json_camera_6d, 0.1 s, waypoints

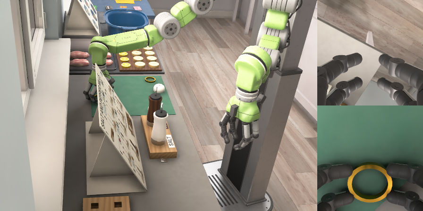R -267 -27 1731, -8 86 51, -63 36 -69, 38, tips 19 -27 130, 18 26 130, -18 27 130, -18 -28 130. L 231 105 1143, -7 85 52, 60 45 -66, 21, tips 18 18 147, 18 -18 147, -18 -18 146, -18 18 147. Base. Camera 887, 8 -85 -51
{"right": {"position": [-0.267, -0.027, 1.731], "rotation": [0.773, 0.377, -0.511, -0.630, 0.356, -0.691], "gripper": 0.038, "thumb": [0.019, -0.027, 0.130], "index": [0.018, 0.026, 0.130], "middle": [-0.018, 0.027, 0.130], "ring": [-0.018, -0.028, 0.130]}, "left": {"position": [0.231, 0.105, 1.143], "rotation": [0.794, -0.263, 0.547, 0.603, 0.449, -0.659], "gripper": 0.021, "thumb": [0.018, 0.018, 0.147], "index": [0.018, -0.018, 0.147], "middle": [-0.018, -0.018, 0.146], "ring": [-0.018, 0.018, 0.147]}, "base": [0.000, 0.000, 0.000]}

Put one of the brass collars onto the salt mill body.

{"right": {"position": [-0.264, -0.036, 1.724], "rotation": [0.777, 0.374, -0.506, -0.625, 0.365, -0.690], "gripper": 0.022, "thumb": [0.019, -0.022, 0.128], "index": [0.018, 0.019, 0.127], "middle": [-0.018, 0.019, 0.127], "ring": [-0.018, -0.020, 0.127]}, "left": {"position": [0.231, 0.104, 1.144], "rotation": [0.794, -0.263, 0.548, 0.603, 0.448, -0.660], "gripper": 0.022, "thumb": [0.018, 0.019, 0.147], "index": [0.018, -0.019, 0.146], "middle": [-0.018, -0.017, 0.146], "ring": [-0.018, 0.018, 0.147]}, "base": [0.000, 0.000, 0.000]}
